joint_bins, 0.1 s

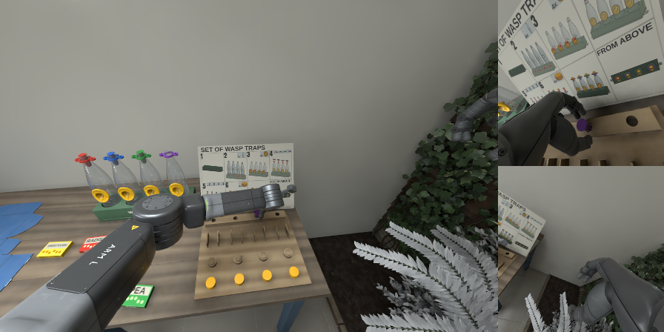R joints 125 79 -78 102 89 -101 26, 378 -441 481, 0 0 -100, 100 -8 0, 52, tips 15 13 124, 24 80 125, 7 80 125, -10 40 66, -21 39 59. L joints 73 -1 -95 64 39 -84 101, 557 -33 57, 0 0 -100, -89 -46 0, 39, tips 15 -20 125, 24 -74 126, 7 -74 125, -10 -41 66, -22 -39 59. Torso joints 358. Base. Head 0 36. Camera 83 -3 645, 81 0 -59, 0 -100 0

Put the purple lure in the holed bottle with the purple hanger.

128 128 128 128 128 128 128 137 128 128 128 128 128 128 128 128 128 128 128 128 128 128 128 128 128 128 128 128 128 128 90 128 124 128 129 130 128 128 130 128 128 128 128 128 128 128 128 128 128 128 128 128
